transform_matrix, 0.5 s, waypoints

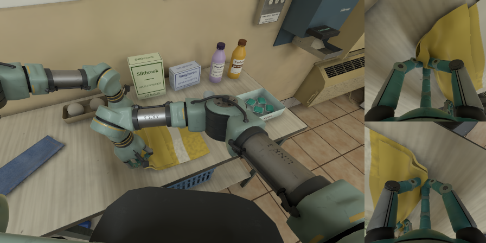R 362 188 896, 5 -9 -99, -34 94 -10, 2, tips 0 -18 145, 4 0 146, -4 3 143. L 539 274 896, 5 -9 -99, 46 -88 10, 6, tips 0 12 142, 5 -6 144, -13 -4 145. Base. Head 5 50. Camera 103 10 1451, 64 5 -77, 9 -100 0
right matrix: -0.941 -0.335 0.046 0.362 -0.338 0.936 -0.094 0.188 -0.012 -0.104 -0.995 0.896; gripper: 0.002; thumb: 0.000 -0.018 0.145; index: 0.004 0.000 0.146; middle: -0.004 0.003 0.143
left matrix: 0.887 0.460 0.046 0.539 0.462 -0.882 -0.090 0.274 -0.001 0.101 -0.995 0.896; gripper: 0.006; thumb: 0.000 0.012 0.142; index: 0.005 -0.006 0.144; middle: -0.013 -0.004 0.145
base: 0.000 0.000 0.000
head: 0.086 0.873

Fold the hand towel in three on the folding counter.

right matrix: -0.931 -0.358 0.070 0.372 -0.361 0.932 -0.034 0.171 -0.053 -0.057 -0.997 0.930; gripper: 0.030; thumb: 0.000 0.008 0.129; index: -0.029 -0.017 0.113; middle: 0.023 -0.013 0.117
left matrix: 0.883 0.463 0.082 0.547 0.467 -0.884 -0.038 0.257 0.055 0.071 -0.996 0.928; gripper: 0.024; thumb: 0.000 -0.008 0.130; index: -0.023 0.014 0.116; middle: 0.022 0.013 0.116
